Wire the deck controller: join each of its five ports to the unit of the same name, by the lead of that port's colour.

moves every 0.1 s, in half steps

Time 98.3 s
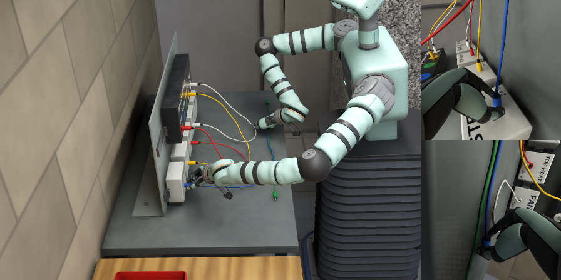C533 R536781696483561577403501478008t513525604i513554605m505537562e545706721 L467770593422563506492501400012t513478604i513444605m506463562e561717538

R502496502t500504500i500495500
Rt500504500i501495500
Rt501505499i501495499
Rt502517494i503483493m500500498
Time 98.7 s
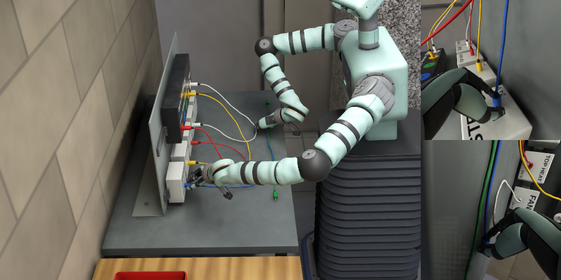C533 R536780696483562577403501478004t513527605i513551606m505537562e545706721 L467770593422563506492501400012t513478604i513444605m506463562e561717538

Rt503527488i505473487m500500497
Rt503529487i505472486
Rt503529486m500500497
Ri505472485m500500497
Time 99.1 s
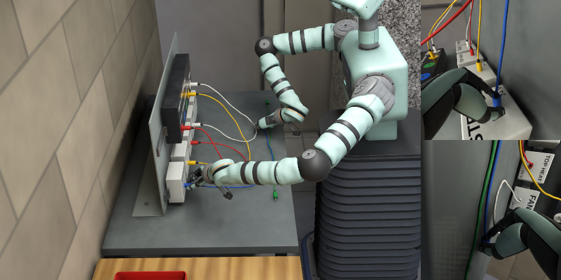C533 R536780696483562577403501478002t513529604i514550605m505537560e545706721 L467770593422563506492501400012t513478604i513444605m506463562e561717538

Rt504528487i505473486
Rt503526488i504474487m500500497
Rt503525489i504476488
Rt503523490i504477489m500500498
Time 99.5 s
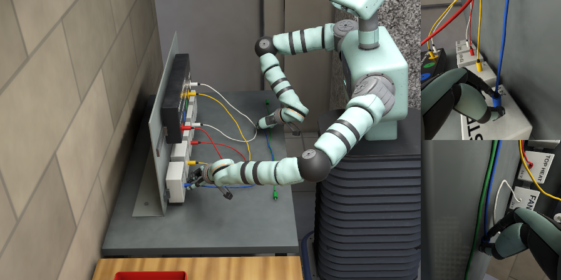C533 R536780696483562577403501478002t512529604i514550605m506537556e545706721 L467770593422563506492501400012t513478604i513444605m506463562e561717538

Rt503522491i504478490m500500498
R504488497500496502500t503521492i504479491m500500498
R507472493500492502500m500500498
R508456483500486500500t502520492i504480492m500501498
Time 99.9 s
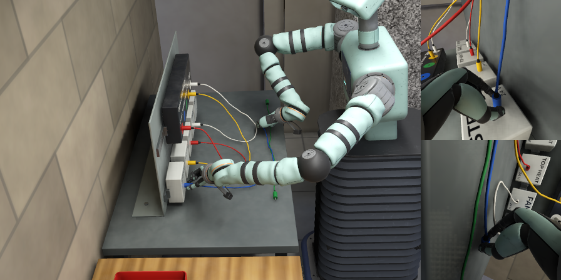C533 R536778695480561576403500475002t513529605i513550605m506537554e544704721 L467770593422563506492501400012t513478604i513444605m506463562e561717538

R506442473500478500500
R501438465500474500500t502519493i504481493
R492442459500470500500
R483446450500468500500t502518493i504482492
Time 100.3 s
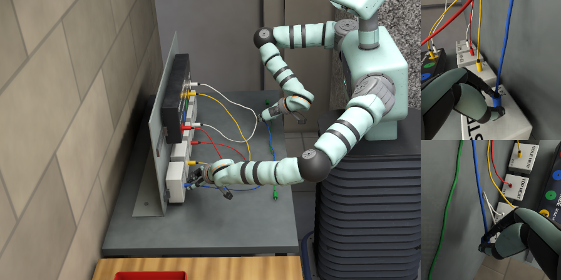C533 R535766687466562571410500457003t513529605i514550606m506538553e544696721 L467770593422563506492501400012t513478604i513444605m506463562e561717538

R478446444500466500500t502517494i502482493
R474444443500464502500t502516495i499484494
R474446441498462502500
R474448441498462500500t505516495i498484493
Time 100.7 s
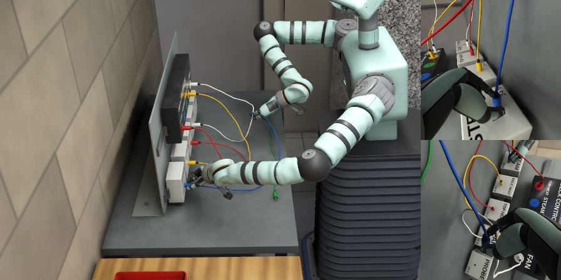C533 R529754674448562559425500434002t509529604i516550606m506538553e544690723 L467770593422563506492501400012t513478604i513444605m506463562e561717538

R472448441500462500500t505515495i500484494
R469448440500462500500t505513496i501487495
R467448440498462500500t504511497i501489496e509450507
R466450442498462500500t504510498i502490497
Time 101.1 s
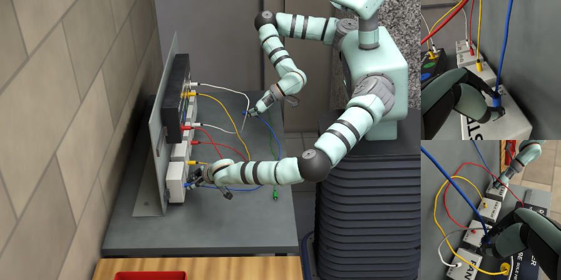C533 R521743659434562542446500416003t511528605i513550606m506538553e546680724 L467770593422563506492501400012t513478604i513444605m506463562e561717538

R462450443500462500500t502509497i501490497
R458452445500464500500t502510497m500500501
R455456450498466500500t502509497i501491497
R450462456498468500500m500499502e507480505
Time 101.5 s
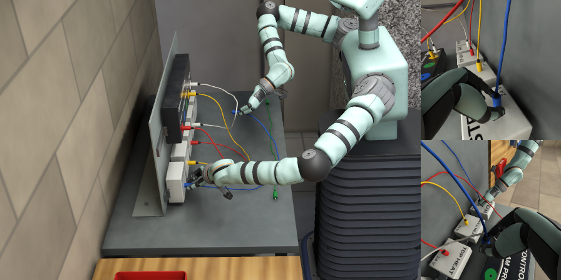C533 R511733646424561523471500404004t512528605i513550606m506538553e548672725 L467770593422563506492501400012t513478604i513444605m506463562e561717538

R444468463498472500500t502510497i502490497e508480497
R440476474498478500500t502512496i502488496e503490494
R433486483498484500500t502515495i502486495m500500499
R430494490500488500500i502485495
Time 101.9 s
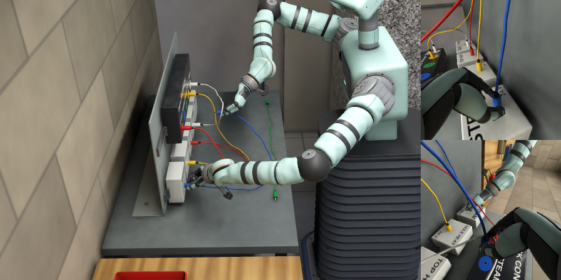C533 R498729639421561510488500401003t512528605i513550606m506537554e548669723 L467770593422563506492501400012t513478604i513444605m506463562e561717538

R428494494500490500500t502516495
R437494497498492500500
R453494496498494500500t502515495
R474496500t501514496i502487495m500501499
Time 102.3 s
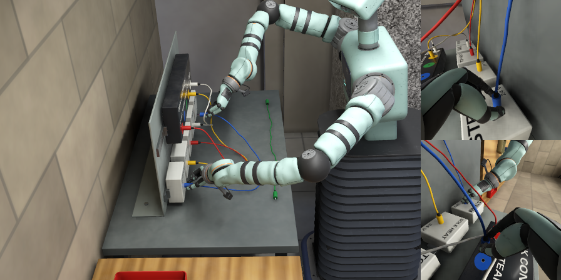C533 R483728637421561505494500400003t512528605i513550606m506537553e547670719 L467770593422563506492501400012t513478604i513444605m506463562e561717538

R492496501500498500500t501512497i502489496
Rt502510497i502490497
Rt502510497
Ri501492497m500499501
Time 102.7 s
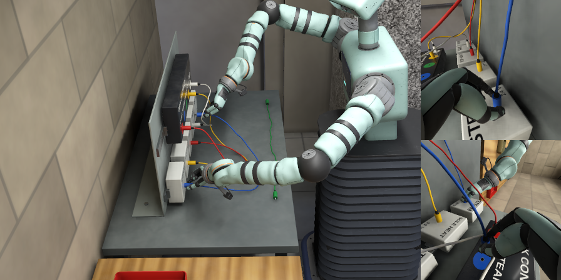C533 R482728637421562504495500400004t512528605i513550606m506538552e547670719 L467770593422563506492501400012t513478604i513444605m506463562e561717538

Rt501509498m500499502
Rt501508498i501492498
R507498505498502498500t501511497i501490497
R516500512497506494500t501514496i502487496
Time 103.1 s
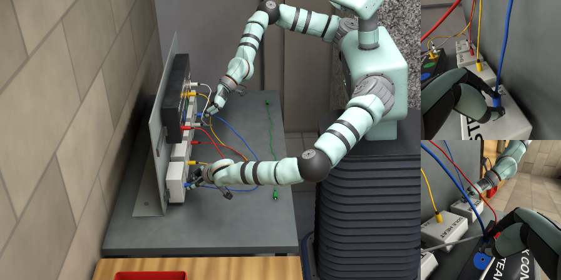C533 R482728637422562504494499400003t512527605i513550606m506537554e547670719 L467770593422563506492501400012t513478604i513444605m506463562e561717538

R525500521496510486500t502513496i502488496m500500499
R537502531495516478500t501511497i501490497
R546504538492520475500t501509498i501492498
R550504542492520473500t501508498i501493498m500500501
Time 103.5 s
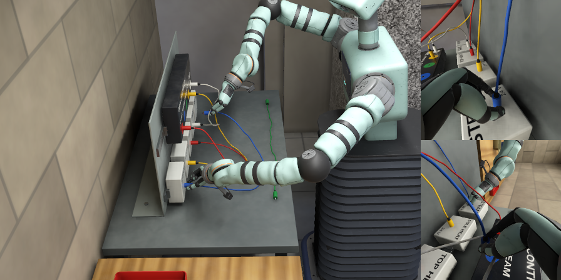C533 R490730643432573509483497402003t512528605i513550606m506537553e549666724 L467770593422563506492501400012t513478604i513444605m506463562e561717538

R552506541494520473500t501507498i501493498m500500502e517472522
R554510539494520475500t501506498i501494498m500500503e515480522
R558512536493516477500m500500504e513488524
R559516534495514478500t501506499i501495499
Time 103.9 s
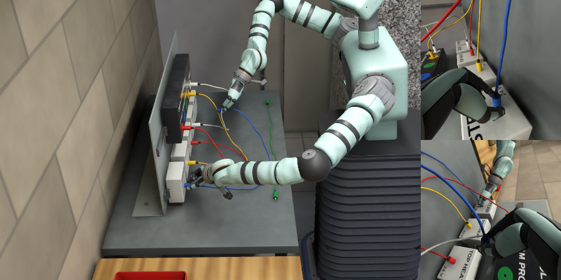C533 R502733652448585513469496405004t512527605i513551606m506537556e553662730 L467770593422563506492501400012t513478604i513444605m506463562e561717538

R563516530496512482500t501507498i501493498m500500503
R564518527496512484500t501511497i502489497m499500500
R562518528498510486500t501510497i502490497m500500498
R562520526498508488500t501508498i501491498
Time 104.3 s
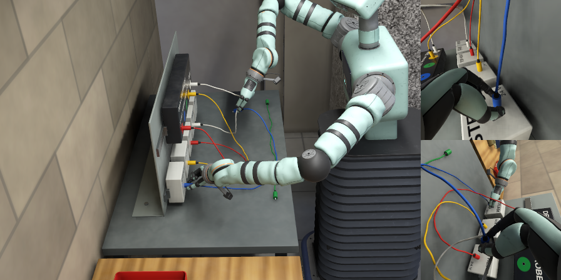C533 R515737658460590515460497408003t512528605i513551606m505537558e555662737 L467770593422563506492501400012t513478604i513444605m506463562e561717538

R564520523496508488500t501507498i501493498
R564518523496508488500m500499500
R557516520499508490500t501506499i501494498m500500501
R545514516499506492500m500500502
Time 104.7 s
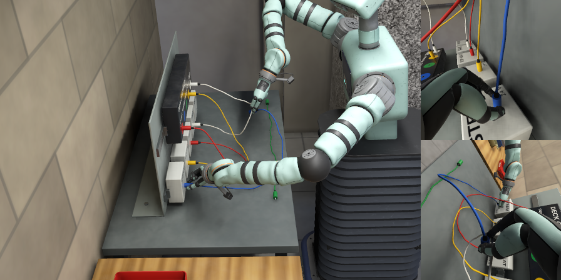C533 R529742663468594515455499411003t513528605i514551606m506537557e557665742 L467770593422563506492501400012t513478604i513444605m506463562e561717538

R528508510499504494500t500505499m500500502
R513502506i500495499m500500502
Rm500500502
hold
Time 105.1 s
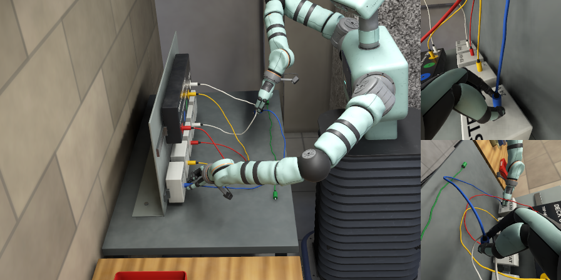C533 R532743664471594515453500412004t512527605i513551606m506537559e557666743 L467770593422563506492501400012t513478604i513444605m506463562e561717538

hold
R505500505497498494500m500500501
R510502513494496489500
R513506520494494483500
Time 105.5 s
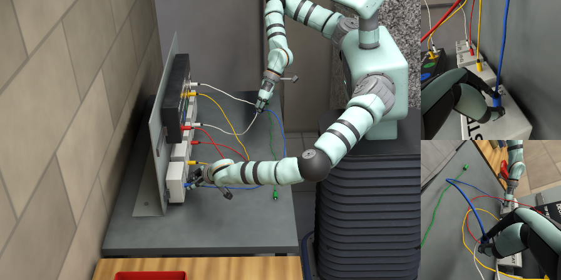C533 R533744665475596513454500411004t512527605i513551607m506537560e559666745 L467770593422563506492501400012t513478604i513444605m506463562e561717538

R516510528491492477500e522494525
R519512532488490473500e526486525
R521514533488490469500e522482515
R521514533488490469500e519474505
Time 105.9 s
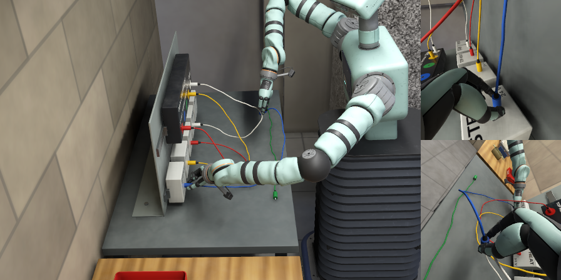C533 R537748671494600504461502408004t512528605i513551607m506537560e564664751 L467770593422563506492501400012t513478604i513444605m506463562e561717538

R517512532488490471500e514492510
R514514528488492473500e511536533
R515512524489492475500
R515508520491492481500
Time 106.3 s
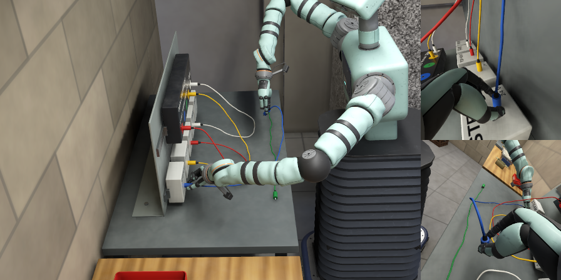C533 R541751677514599495467500406004t512528605i513551607m506537560e567668757 L467770593422563506492501400012t513478604i513444605m506463562e561717538

R512504514494494489500
R507500507497496494500
hold
hold
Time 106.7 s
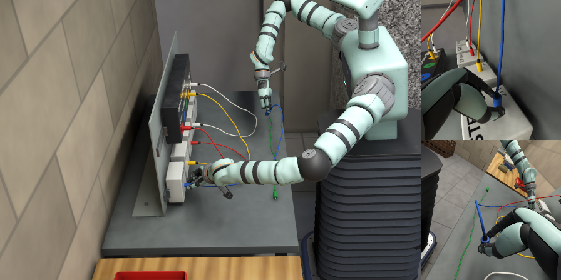C533 R542751679520598493470500405004t512528605i513551607m506537560e569673761 L467770593422563506492501400012t513478604i513444605m506463562e561717538

hold
hold
hold
hold
hold
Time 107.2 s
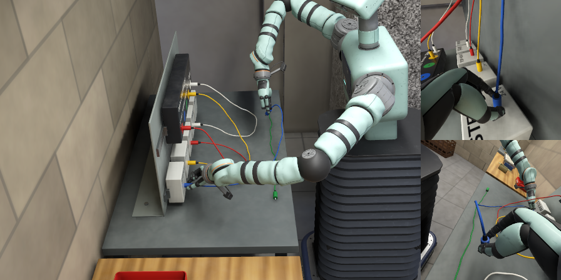C533 R542751679520598493470500405004t512528605i513551607m506537560e569673761 L467770593422563506492501400012t513478604i513444605m506463562e561717538

R501490494501500506500
R496482486502498512500
R491472477505496520500
R487464467506494527500
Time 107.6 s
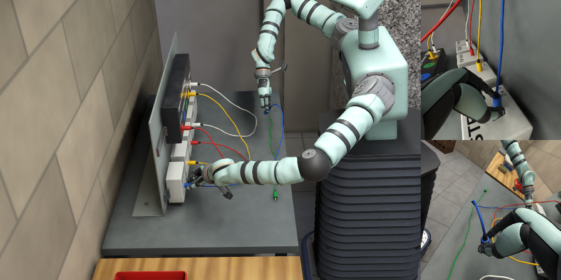C533 R540748676511599495471499404004t512528605i513551607m506537560e568669758 L467770593422563506492501400012t513478604i513444605m506463562e561717538

R487458463507494533500
R485458462507494533500
R482460460507492533500e489468463
R478462459507492535500
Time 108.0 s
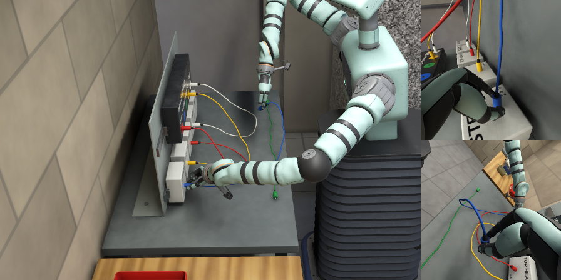C533 R536740668487599501477498403004t512528605i513551607m506537560e566657748 L467770593422563506492501400012t513478604i513444605m506463562e561717538

R472466457505494536500
R466470456505494536500
R461474451505492534500
R456478447505492536500
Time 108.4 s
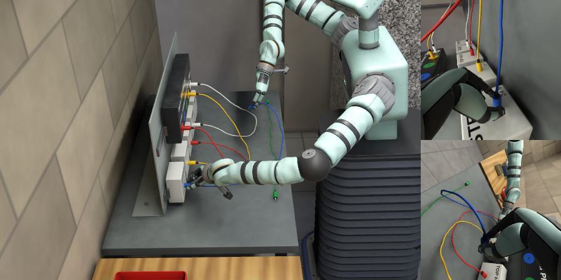C533 R527733658462592504483497401004t512528605i513551607m506537560e561658742 L467770593422563506492501400012t513478604i513444605m506463562e561717538

R450482446505494536500
R446484445505494536500
R440486448505492536500
R435488452507492533500
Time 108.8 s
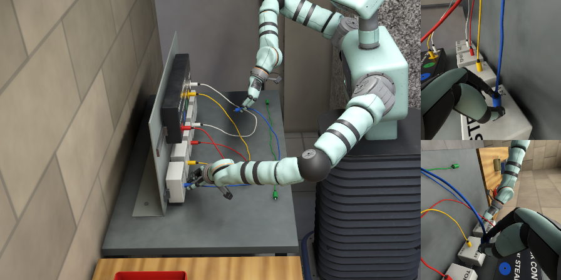C533 R514730645439579505489498401004t512528605i513551607m506537560e553663732 L467770593422563506492501400012t513478604i513444605m506463562e561717538

R434490461506494527500
R436494473503496522500
R433498485502498518500e484522474
R432500493502498514500e489516475
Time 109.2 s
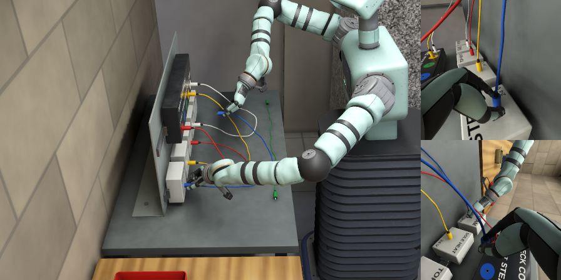C533 R498728638426567505493499400004t512528605i513551607m506537560e549667723 L467770593422563506492501400012t513478604i513444605m506463562e561716538

R433500499501498510500
R434500501501498508500
R446498501501498506500
R464500503501500504500
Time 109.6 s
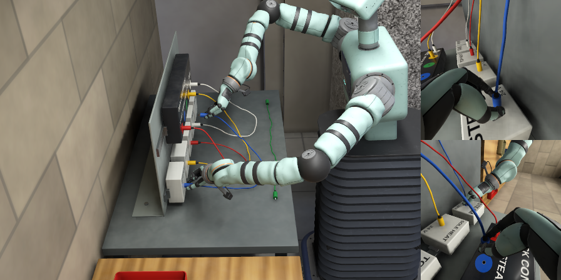C533 R484729637422563505494500400004t512528605i513551607m506537560e547669719 L467770593422563506492501400012t513478604i513444605m506463562e561717538

R484498502
hold
hold
hold
hold
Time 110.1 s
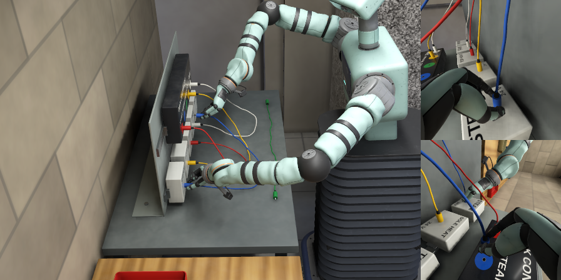C533 R481729637422562505494500400004t512528605i513551607m506537560e547670718 L467770593422563506492501400012t513478604i513444605m506463562e561717538

R492498503499498496500
R482496502499498492500
R478496503499500490500
R478492505499500490500
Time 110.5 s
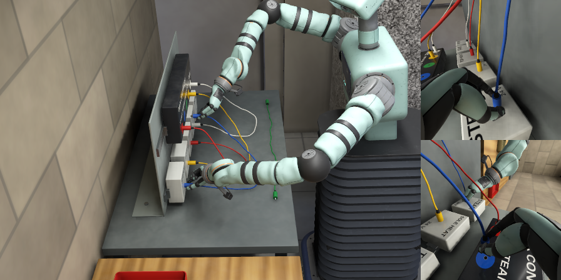C533 R478729637425566504495500400004t512528605i513551607m506537560e547667714 L467770593422563506492501400012t513478604i513444605m506463562e561717538

R480492505
R484494504
R490496503
R492496503
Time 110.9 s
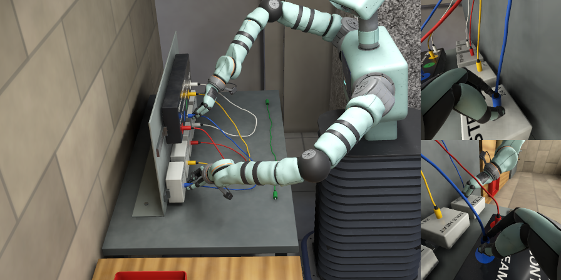C533 R474729638427568503495500400004t512528605i513551607m506537560e548664709 L467770593422563506492501400012t513478604i513444605m506463562e561717538

R492496503
R494496503
R492496503
R491498505
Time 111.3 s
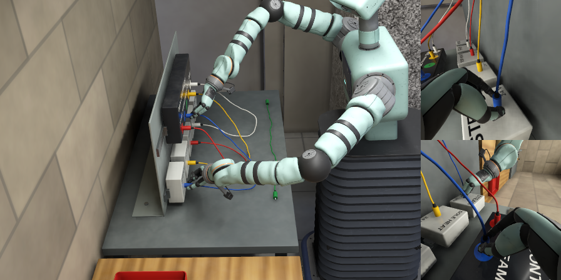C533 R472728637427568503495500400003t513528605i513551607m506537560e549663707 L467770593422563506492501400012t513478604i513444605m506463562e561717538

hold
hold
R499498504
hold
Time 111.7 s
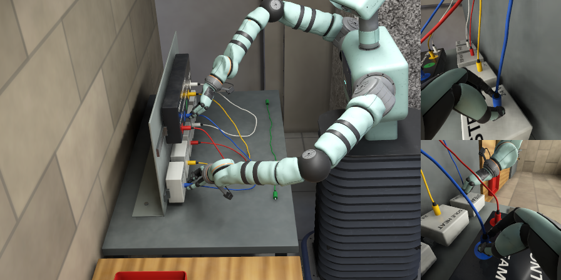C533 R471728638427568503495500400003t513528605i513551607m506537560e549663706 L467770593422563506492501400012t513478604i513444605m506463562e561717538

hold
hold
R496500503
R493500505
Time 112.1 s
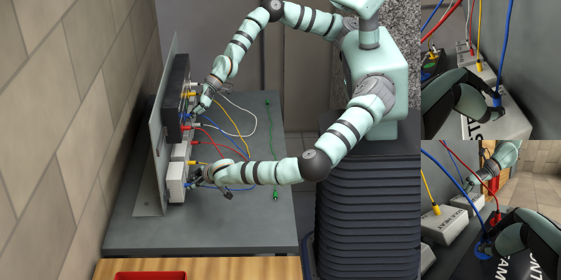C533 R471728638427568503495500400003t513528605i513551607m506537560e549663706 L467770593422563506492501400012t513478604i513444605m506463562e561717538

R491498505
R491498505
R489498508
hold
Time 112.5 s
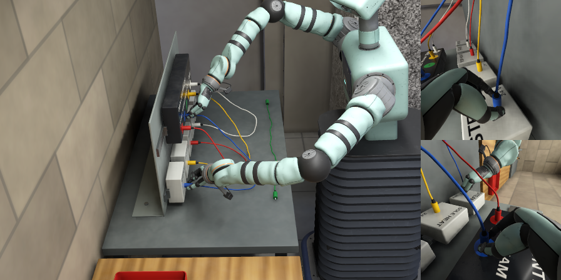C533 R469728638427568503495500400003t513528605i513551607m506537560e549662703 L467770593422563506492501400012t513478604i513444605m506463562e561717538

hold
hold
R499498504t499511497i502488496
Rt500522492i504478491m500500499
Rt502532485i506468483m500500497
